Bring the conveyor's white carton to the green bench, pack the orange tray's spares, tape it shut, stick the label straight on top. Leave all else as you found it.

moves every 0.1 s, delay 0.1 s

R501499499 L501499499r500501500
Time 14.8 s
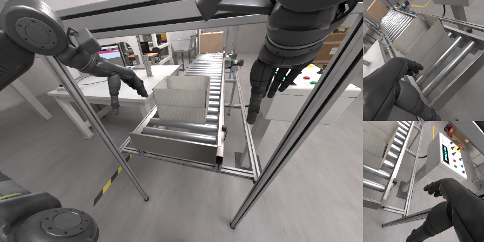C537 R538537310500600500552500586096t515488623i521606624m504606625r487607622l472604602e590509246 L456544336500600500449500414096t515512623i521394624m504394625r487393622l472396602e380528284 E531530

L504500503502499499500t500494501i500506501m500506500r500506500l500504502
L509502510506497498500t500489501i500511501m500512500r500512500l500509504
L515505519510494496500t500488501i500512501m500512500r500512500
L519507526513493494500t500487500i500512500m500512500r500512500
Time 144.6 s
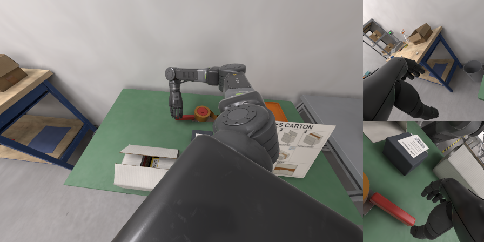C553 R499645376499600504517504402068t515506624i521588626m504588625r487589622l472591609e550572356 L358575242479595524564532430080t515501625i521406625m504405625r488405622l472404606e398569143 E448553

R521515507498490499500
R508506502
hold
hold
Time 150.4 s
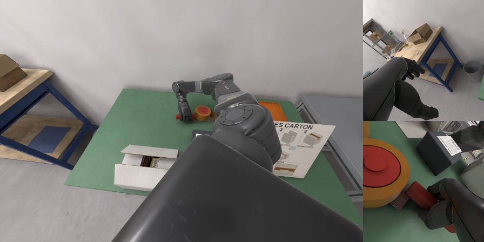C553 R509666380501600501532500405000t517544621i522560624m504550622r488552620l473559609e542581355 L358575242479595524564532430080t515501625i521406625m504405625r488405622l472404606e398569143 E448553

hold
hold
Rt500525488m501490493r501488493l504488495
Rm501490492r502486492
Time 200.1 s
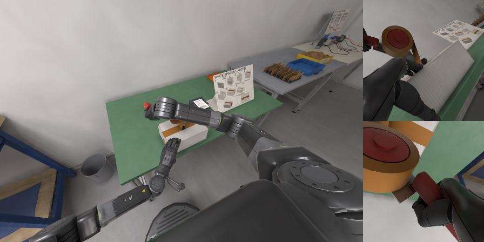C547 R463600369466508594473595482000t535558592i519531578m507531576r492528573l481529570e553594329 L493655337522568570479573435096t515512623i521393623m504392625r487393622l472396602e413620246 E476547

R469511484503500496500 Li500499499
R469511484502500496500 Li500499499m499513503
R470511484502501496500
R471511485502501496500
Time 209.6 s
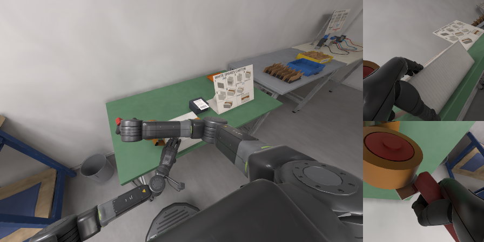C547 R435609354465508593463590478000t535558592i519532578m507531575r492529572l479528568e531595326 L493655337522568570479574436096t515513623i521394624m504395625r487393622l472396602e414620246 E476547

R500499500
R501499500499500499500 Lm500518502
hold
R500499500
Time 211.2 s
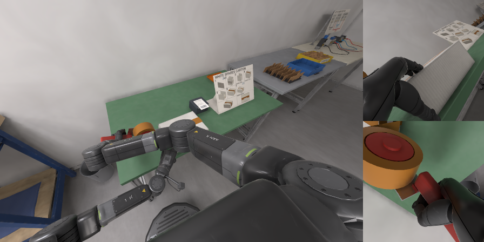C547 R422622347472499596514599505000t535558592i519532578m507531576r492529572l479528568e503589315 L494655337522568570479574436096t515513623i521394624m504394625r487393622l472396602e414620246 E476547

R510505505 Li499499499m499515502
R509506505 Li499499499
R508508504499500500500
R509507506498500501500 Li499498499
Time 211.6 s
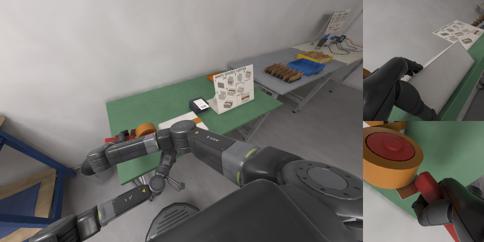C547 R424625348472498596516599506000t535558592i519532578m507531575r492529572l479528568e504590315 L493655337522568570479574436096t515513623i521394624m504394625r487393622l472396602e414620246 E476547

R513498508496500505500
R519484511493500510500
R524474514492499514500 Li500498499
R527471516491499515500
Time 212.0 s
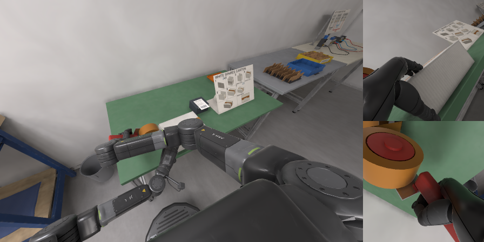C547 R430622351472503596500600497000t536558592i519532578m507531575r492529572l479528568e514591322 L494655337522568570479574436096t515513623i521393624m504393625r487393622l472396602e414620246 E476547

R528471516491499516500 Li500497498
R529472516491499515500
R529474516492499515500r500501496l500500495
R529477516491499515500 Lm500516501
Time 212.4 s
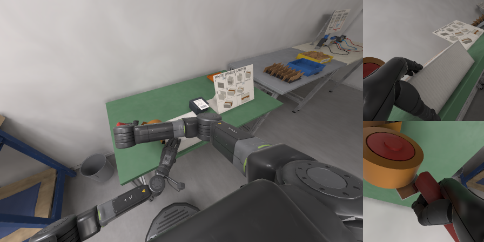C547 R439613355471508595479597485000t536557592i519532578m507531575r492529572l479528568e527591327 L493655337522568570479574436096t515513623i521393623m504393625r487393622l472396602e414620246 E476547

R527481516492499514500
R523484514494499512500 Li500497498
R517489510496499507500 Lm499516502
R509494505499499502500
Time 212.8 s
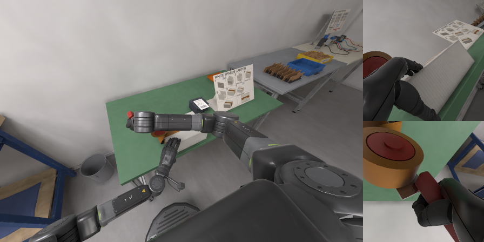C547 R448606361469513594457587474000t535558592i519532578m507531575r492529572l479528568e545592330 L493655337522568570479573435096t515513623i521392623m504393625r487393622l472396602e413620246 E476547

hold
hold
Lm499517502
R500498501
R494498498 Li501497498
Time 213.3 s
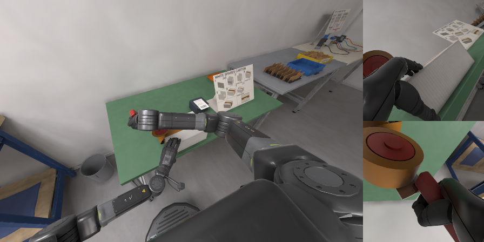C547 R449606361468512594456586474000t536558592i519532578m507531575r492529572l479528568e546592330 L493655337522568570479573435096t515513623i521392623m504393625r487393622l472396602e414620246 E476547

R486498493501499496500
R476493488502499496500
R472486485 L497506500
R477469487 L498499499m500517503
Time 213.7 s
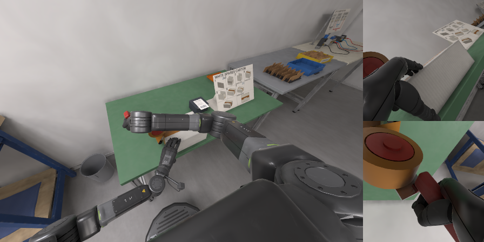C547 R441604357468511594459588476000t536558592i519532578m507531575r492529572l479528567e536591330 L493655337522568570479573435096t515513623i521392623m504393625r487393622l472396602e413620246 E476547

R487454491499500499500 L497491496496499500500
R495444496499500500500 L488482488493498500500i500498499e480488499
R502444499498500501500 L476478479489498501500i500501500e467481496
R516449507497501504500 L463478472484497501500m500505500e456473493
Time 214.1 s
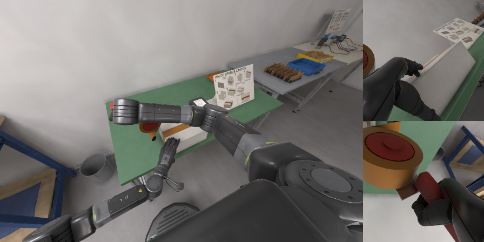C547 R438585354468512594458587475000t536558592i519532578m507531575r492529571l479528567e530582332 L489650332520573565480568429096t515513623i521395624m504409628r487393622l472396602e407616244 E476547

R531455515496502507500 L455480469482497501500m500491499e452468490
R542461522495502508500 L451481470482495502500m500486498e453464489
R546463524495502509500 L450481473483494504500m500487498e457462489
R547466525495502509500 L449481476484494505500e461459489
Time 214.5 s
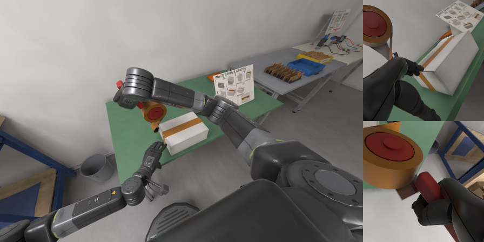C547 R449571361468514594449581471000t536557592i519532578m507531575r492529571l479528567e538578335 L473644322516585550483552416096t515513623i521398625m504398626r487393622l472396602e394607241 E476547

R548470526496503508500 L447479478484494506500
R550479527496503507500 L448474483486493507500
R551488528497502506500 L451468489488492509500
R553494529497502505500 L455461498492491512500e482461502
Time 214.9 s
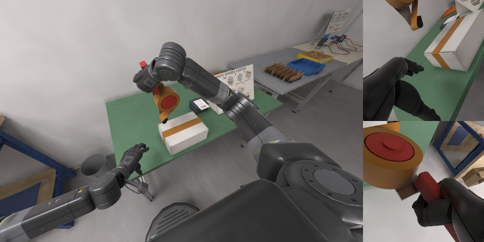C547 R468562371470516594439573468000t535558592i519532578m507531576r492529572l479528568e555576336 L453636313506594533488533407096t515513623i521398625m504394625r487393622l472396602e379591236 E476547

R554496530497502504500 L460455505496491514500e487463508
R554498530497502505500 L463452509498491515500e492466512
R554498530497501505500 L464452511498490515500e493467513
R554498529497501505500 L463452511498490515500
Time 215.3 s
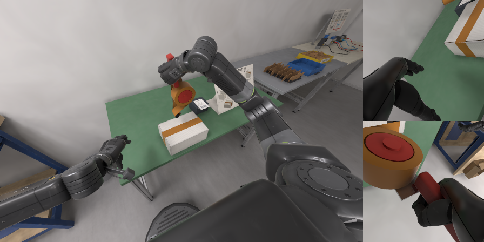C547 R489561383470517594433567467000t535558592i519532578m507531576r492529572l479528568e575577332 L436619315485595527494526404096t515513623i521398625m504394625r487393622l472396602e373577237 E476547

R554497529497502505500 L463452510499491514500
R553497528497502505500 L460454505500491509500
R552497528497502505500 L457455500501492502500
R552497528497502505500 L453458494503493493500
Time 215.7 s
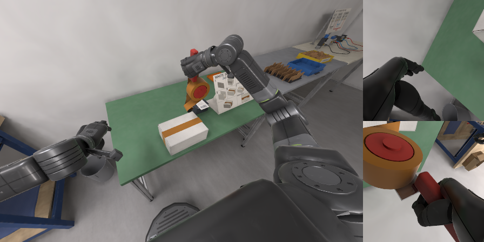C547 R510561395471518594427560466000t536558592i519532578m507531576r492529572l479528568e591576324 L420602318468592523502524403096t515513623i521398625m504394625r487393622l472396602e371566239 E476547

R552497528497502505500 L450458490505493487500e487477446
R553497528497502504500 L449460487506493484500e489480439
R551497527497501504500 L452461487506494485500e495482445
R545498525497501504500 L458467489505495486500e498489453
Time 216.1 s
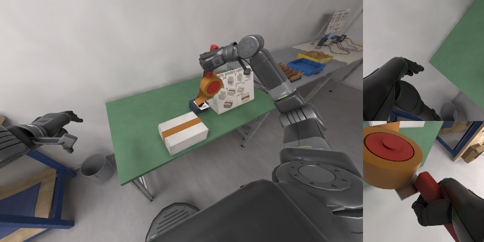C547 R530560407472519594422553466000t536558592i519532578m507531576r492529572l479528568e600574319 L402586315481595526515529405096t515513623i521398625m504394625r487393622l472396602e366557220 E476547

R535497519498501504500 L467473492504496489500
R520499510 L480486495
R508498503499501500500 L491493497501499498500
hold
